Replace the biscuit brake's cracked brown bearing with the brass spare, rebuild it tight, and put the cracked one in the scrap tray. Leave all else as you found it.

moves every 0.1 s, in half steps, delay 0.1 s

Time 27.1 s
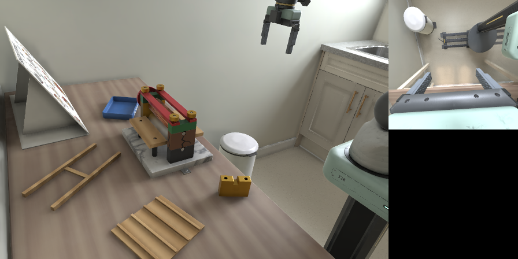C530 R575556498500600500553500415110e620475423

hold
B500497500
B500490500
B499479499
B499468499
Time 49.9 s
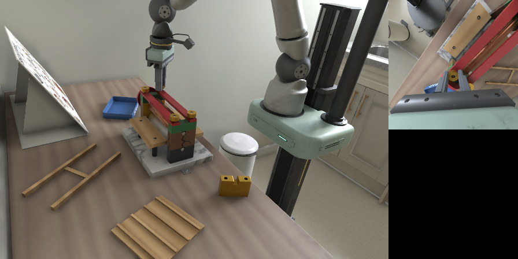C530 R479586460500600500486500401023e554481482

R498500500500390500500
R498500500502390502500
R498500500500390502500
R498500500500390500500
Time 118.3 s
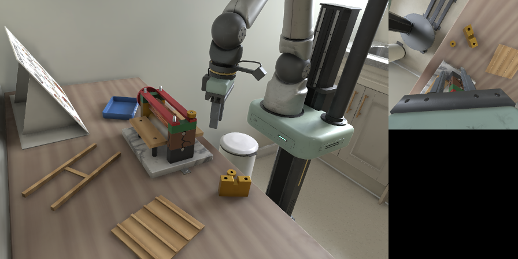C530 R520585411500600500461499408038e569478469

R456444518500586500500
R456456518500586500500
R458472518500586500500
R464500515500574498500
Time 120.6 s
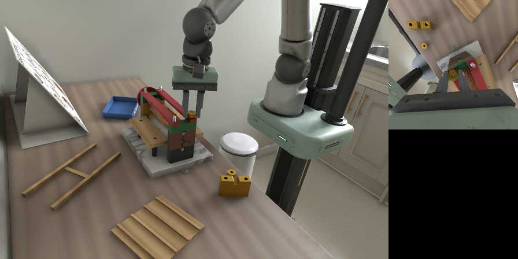C530 R505587417500600500401500485023e564480466

R500500498500412500500
R500500498500394500500
R500500498500392500500
R500500498500392502500e486500516
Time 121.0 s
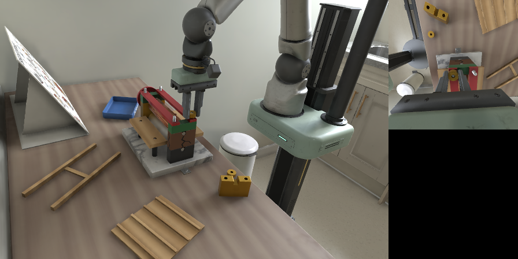C530 R505587417500600500421500438023e563480467

R500500498500394502500
R500500498500394500500
R500500498500394500500
R500500498500394500500
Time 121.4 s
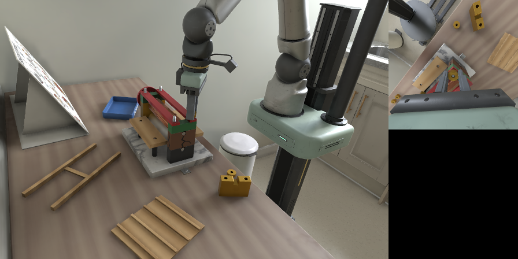C530 R505587417500600500491500400023e560480470

R500500498500394500500
R500500498500396500500
R500500498500396500500
R500500498500396500500
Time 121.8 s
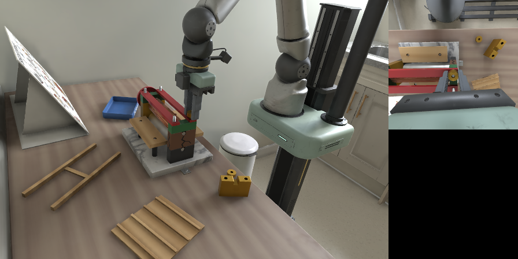C530 R505587417500600500565500424023e558481473

R500500498500394500500
R500500498500394500500
R500500498500396500500
R500500498500396500500
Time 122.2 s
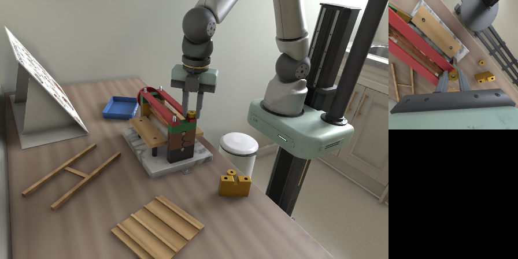C530 R505587417500600500600500494023e556481475

R500500498500394500500
R500500498500394500500
R500500498500394500500
R500500498500396500500e481506523
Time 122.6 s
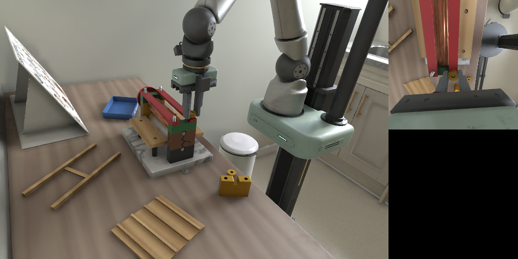C530 R505587417500600500574500568023e553482478

R500500498500396500500
R500500498500394500500
R500500498500400500500
R500500498500430500500
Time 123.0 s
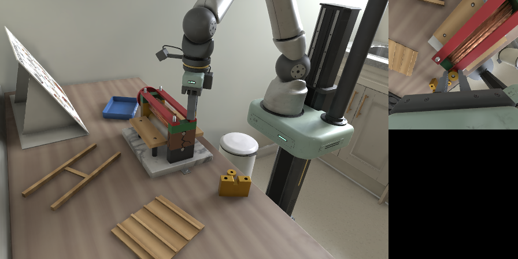C530 R505587417500600500503500600023e549483482

R500500498500462500513
R500500498500484500500
hold
R500500500
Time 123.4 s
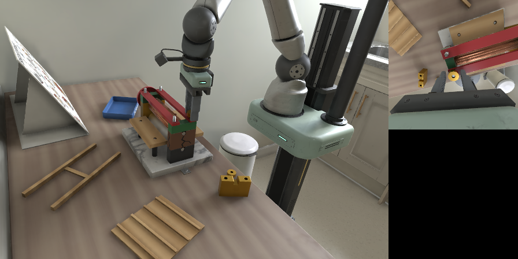C530 R505587417500600500468500595036e547484484

R500500500500508500500
R500500500500546500500
R500500500500588500500
R500500500500606500500
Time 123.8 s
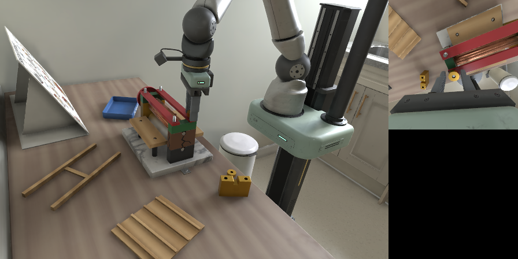C530 R505587417500600500482500598036e548484483

R500500500500610500500
R500500500500610500500
R500500500500608500500
R500500500500608500500
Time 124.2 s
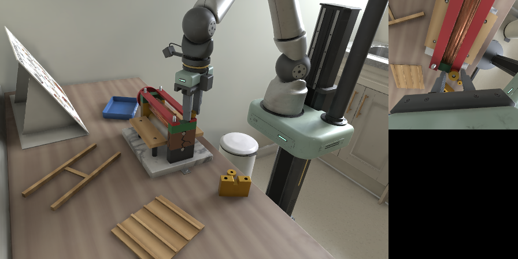C530 R505587417500600500560500580036e552482479

R500500500500608500500
R500500500500610500500
R500500500500610500500
R500500500500608500500
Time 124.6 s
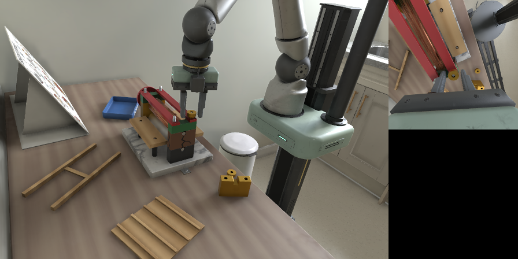C530 R505587417500600500600500509036e556481476

R500500500500608500500
R500500500500610500500
R500500500500610500500
R500500500500610500500
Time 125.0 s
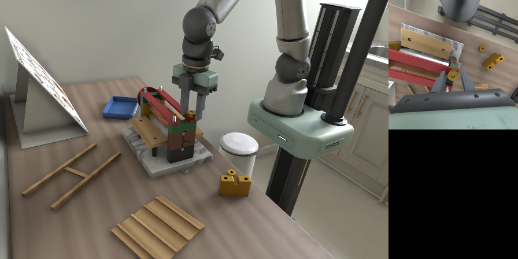C530 R505587417500600500574500433036e559481473

R500500500500608500500
R500500500500608500500
R500500500500610500500
R500500500500610500500
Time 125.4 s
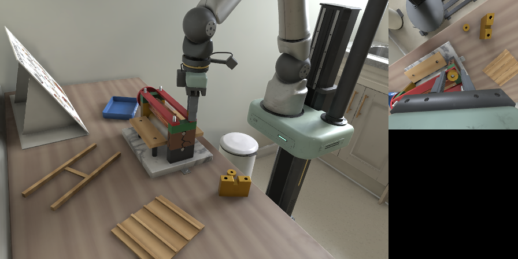C530 R505587417500600500500500400036e561480470

R500500500500608500500
R500500500500608500500e504500498
R500500500498610500500
R500500502498610500500
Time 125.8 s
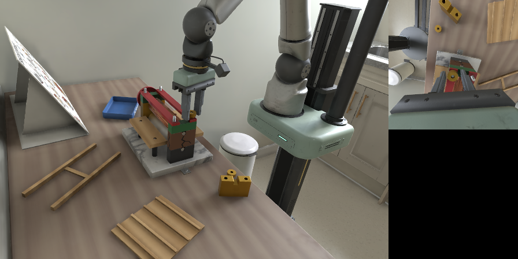C530 R505587417500600500426500433036e562480468

R502500500500608500500
R500500500500608500500
R500500500500604500500
R500500500500574500500
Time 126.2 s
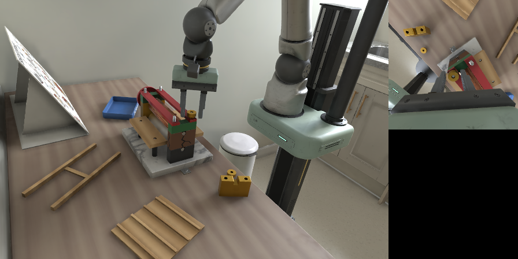C530 R505587417500600500401500510036e565480466

R500500500500538500500
R500500500500516500500
hold
hold
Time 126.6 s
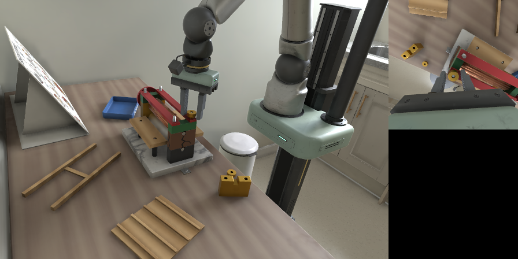C530 R505587417500600500411500546036e565480465

R500500500500498500464
hold
hold
hold
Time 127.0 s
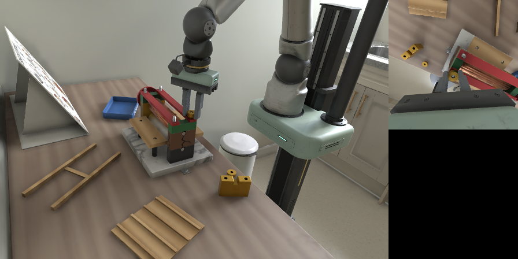C530 R505587417500600500411500546023e565480465

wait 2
R500500500500454500500
R500500500500408500500
R500500500500392500500
R500500500500390500500
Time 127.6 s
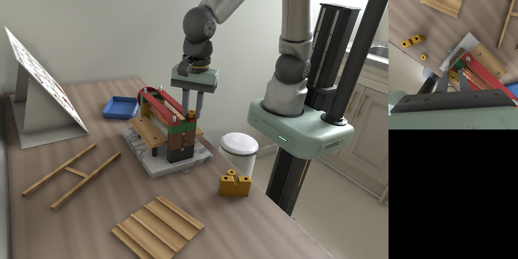C530 R505587417500600500401500513023e565480466

R500500500500390500500
R500500500500392500500
R500500500500392500500
R498500500500390500500
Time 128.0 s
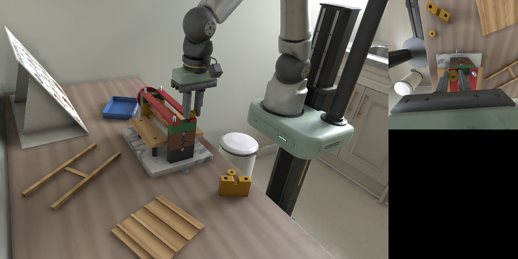C530 R505587417500600500424500435023e563480468

R498500498500390500500
R498500498500390502500
R498500498500390502500
R498500498500392500500
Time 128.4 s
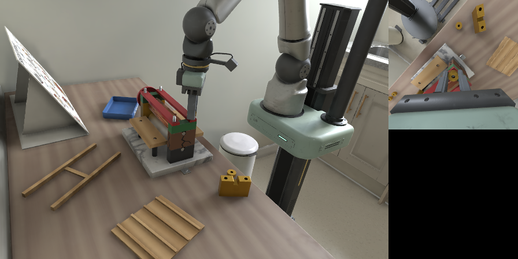C530 R505587417500600500497500400023e561480470

R498500498500392500500
R498500498500390502500
R498500498500390502500e484502516
R499500496500392500500
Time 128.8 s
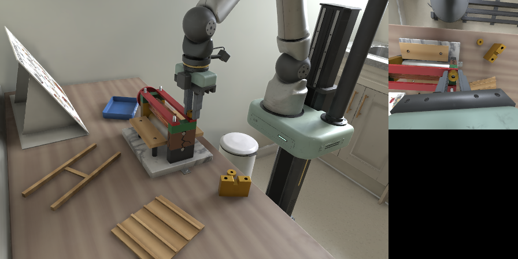C530 R505586418500600500572500431023e559481473

R499500496500390500500
R499500496500390500500
R499500496500390500500
R499500496498390500500
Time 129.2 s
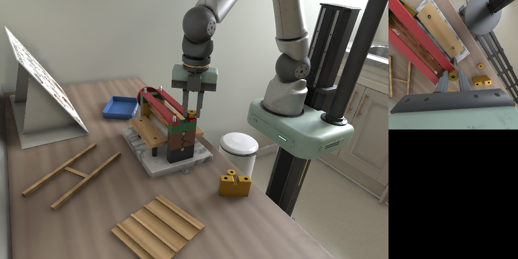C530 R505586418500600500600500507023e555481476

R499500496500392500500
R499500496500390500500
R502500498498390500500
R502500498498390500500
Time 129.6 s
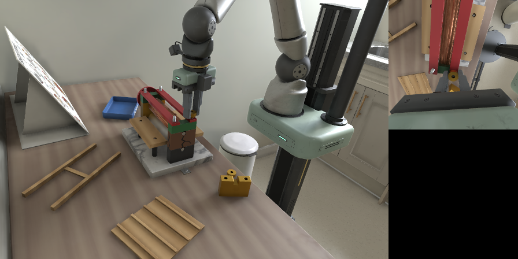C530 R505586417500600501562500579023e552482479

R502500498500390500500
R502500498500396500500
R502500498500428500500
R502500498500462500513
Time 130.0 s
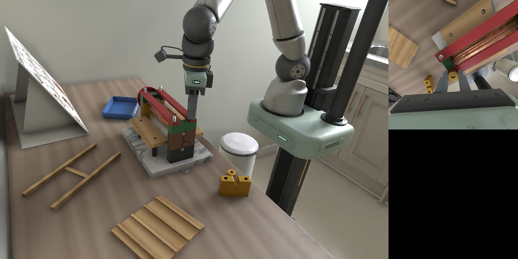C530 R505586417500600500485500599023e549483483

R502500498500484500500
R500500500
hold
R500500502500508500500
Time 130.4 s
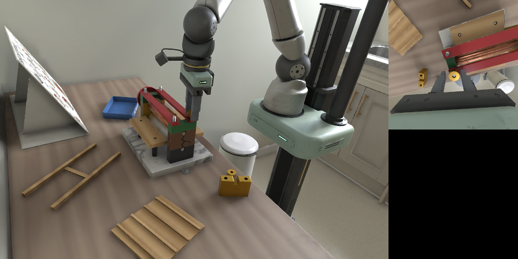C530 R505586417500600500467500594036e548484484

R500500500500546500500
R500500500500588500500
R500500498500606500500
R500500500500610500500
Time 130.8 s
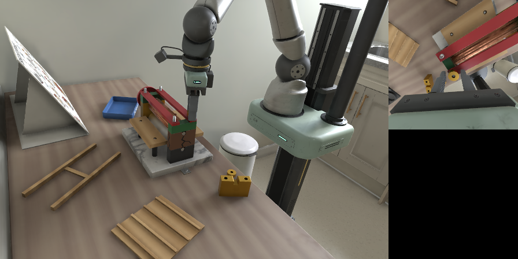C530 R505586417500600500501500600036e550483482

R500500500498610500500
R500500500498608500500
R500500500500608500500
R500500500500610500500
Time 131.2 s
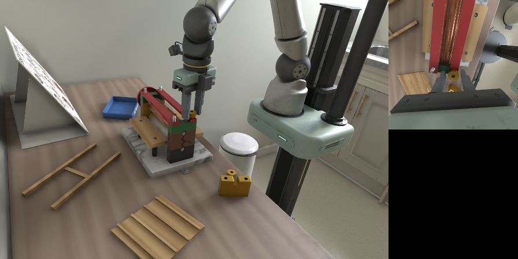C530 R505586417500600500575501566036e554482478

R500500500500610500500
R500500500500608498500
R500500500500608498500
R500500500500610500500
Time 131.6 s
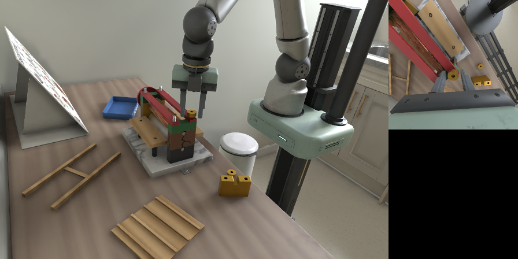C530 R505586417500600500599500489036e557481475

R500500500500610500500
R500500500500608500500
R500500500500608500500
R500500500500608500500
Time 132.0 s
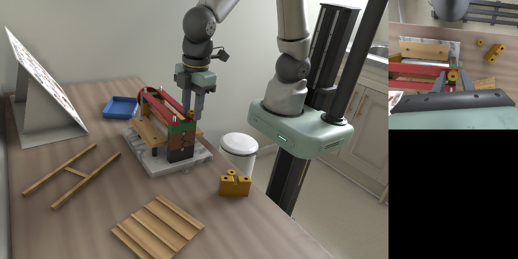C530 R505586417500600500558500419036e559480472

R500500500500610500500e505500495
R500500500500610500500
R500500500500608500500
R500500500500608500500
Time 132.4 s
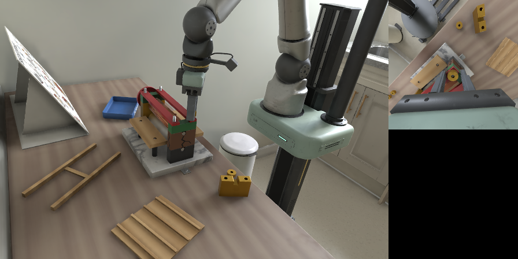C530 R505586417500600500479500402036e561480470

R500500500500610500500
R500500500500610500500
R500500500498608500500
R500500500498610500500
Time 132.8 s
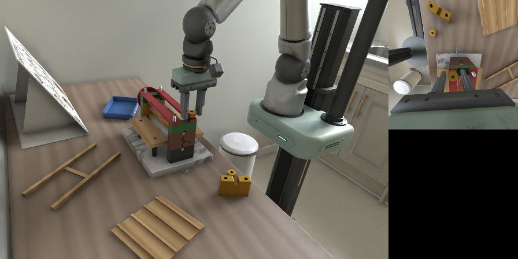C530 R505586417500600500413500450036e563480467

R500500500500610500500
R500500500500602500500
R500500500500572500500
R500500500500538500500
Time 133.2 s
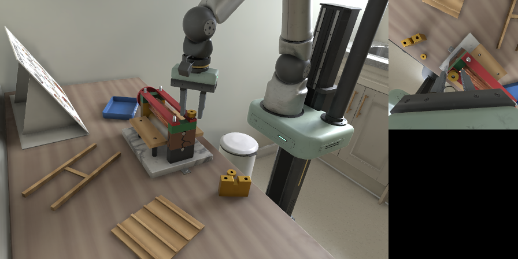C530 R505586417500600500404500529036e565480465

R500500500500516500500
hold
hold
R500500500500498500464
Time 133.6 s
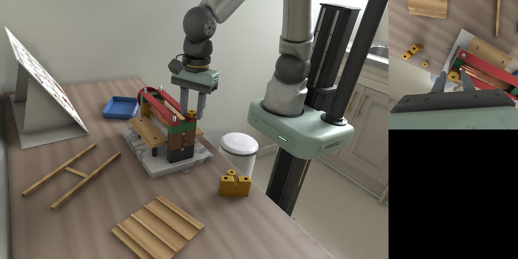C530 R505586417500600500411500546036e566480465

hold
hold
hold
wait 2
R500500500500454500500
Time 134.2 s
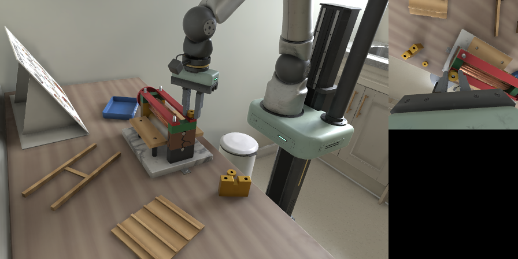C530 R505586417500600500411500545023e566480465

R500500500500408500500
R500500500500392500500
R500500500500390500500
R500500500500392500500
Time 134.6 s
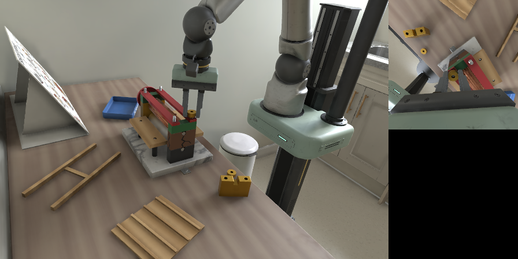C530 R505586417500600500400500492023e565480466

R500500500500392500500
R500500500500390500500
R498500500500390502500
R498500498500390502500
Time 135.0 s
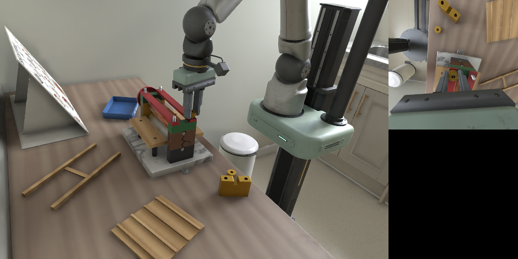C530 R505586417500600500439500421023e563480468

R498500498500392500500
R498500498500390500500e486500516
R498500498500390502500
R498500498500390502500
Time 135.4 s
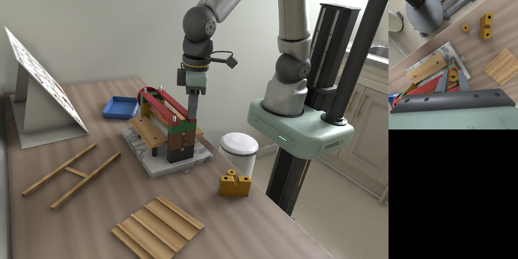C530 R505586417500600500518500402023e560480471

R498500498500390500500
R498500498500392500500
R498500496500392502500
R499500496500390500500
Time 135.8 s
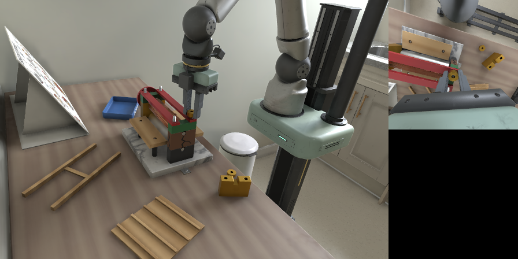C530 R505586418500600500585500447023e558481474

R499500496500390500500
R499500496498390500500
R499500496498390500500
R499500496500390500500
